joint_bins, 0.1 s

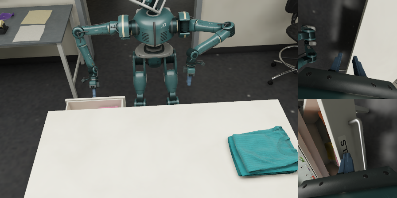R joints 44 92 -113 108 -57 -28 53, 300 -476 719, 70 -1 -72, -72 -1 -70, 0. L joints 110 59 -117 125 -100 65 -24, 417 215 931, 25 -9 -96, 97 -2 26, 33. Torso joints 380. Base. Camera 1889 -54 2281, -70 0 -71, 3 100 -4

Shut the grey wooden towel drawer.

130 126 131 126 135 131 123 0 128 128 128 128 128 128 128 76 128 128 128 128
